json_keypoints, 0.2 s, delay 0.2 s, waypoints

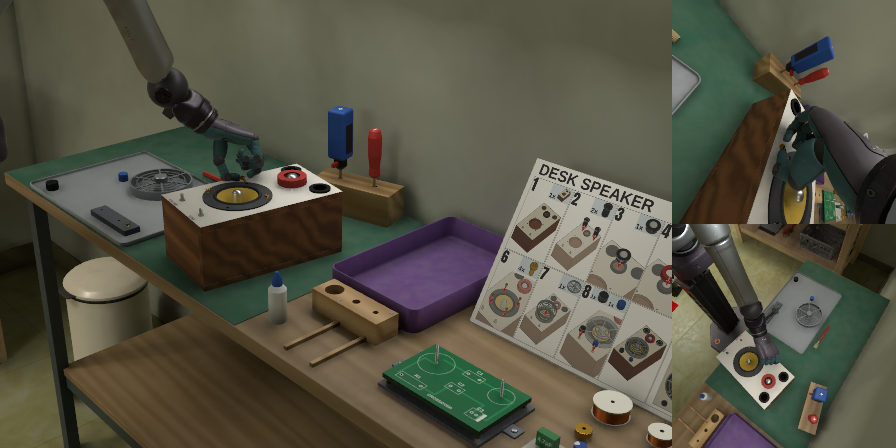R 570 -165 129, -4 -38 -93, 98 -21 4, 6, tips 18 32 106, 18 62 108, 6 43 74, -10 40 66, -21 39 59. Base. Camera -424 -1495 821, 62 66 -43, 73 -68 1
{"arm": {"points": [574.8, -119.4, 239.9, 557.4, -161.9, 128.3, 582.9, -167.3, 129.4], "thumb": [17.8, 31.5, 106.3], "index": [18.0, 62.0, 107.8], "middle": [6.3, 43.2, 74.3], "ring": [-9.9, 40.2, 65.9], "little": [-21.2, 39.2, 59.4]}, "base": [0.0, 0.0, 0.000]}

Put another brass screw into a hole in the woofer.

{"arm": {"points": [576.1, -119.3, 239.5, 561.6, -162.4, 128.0, 581.1, -166.6, 128.9], "thumb": [17.7, 36.5, 106.2], "index": [19.0, 57.0, 107.8], "middle": [6.3, 43.3, 74.4], "ring": [-9.9, 40.2, 65.8], "little": [-20.9, 39.2, 59.5]}, "base": [-0.1, -0.1, -0.001]}
